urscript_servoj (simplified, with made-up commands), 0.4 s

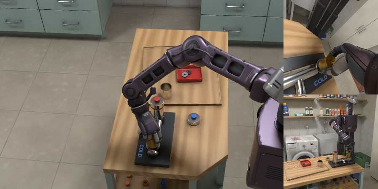R joints 94 28 -133 68 148 -73 -127, 471 -152 106, 0 -1 -100, -78 63 0, 35, tips 13 15 104, 20 62 105, 5 63 105, -8 34 52, -17 33 47. Torso joints 765. Base. Camera 118 745 1319, 27 -64 -72, -94 -34 -6
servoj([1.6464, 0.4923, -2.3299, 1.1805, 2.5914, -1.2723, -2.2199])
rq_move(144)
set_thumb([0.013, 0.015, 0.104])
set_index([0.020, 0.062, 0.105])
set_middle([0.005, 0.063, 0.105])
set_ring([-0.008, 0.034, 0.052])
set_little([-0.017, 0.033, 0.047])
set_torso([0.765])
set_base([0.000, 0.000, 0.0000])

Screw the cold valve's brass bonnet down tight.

servoj([1.7333, 0.7729, -2.3577, 1.5867, 2.5682, -0.6107, -1.4667])
rq_move(193)
set_thumb([0.014, 0.033, 0.100])
set_index([0.019, 0.053, 0.103])
set_middle([0.005, 0.053, 0.103])
set_ring([-0.008, 0.034, 0.049])
set_little([-0.017, 0.033, 0.044])
set_base([0.000, 0.000, 0.0001])
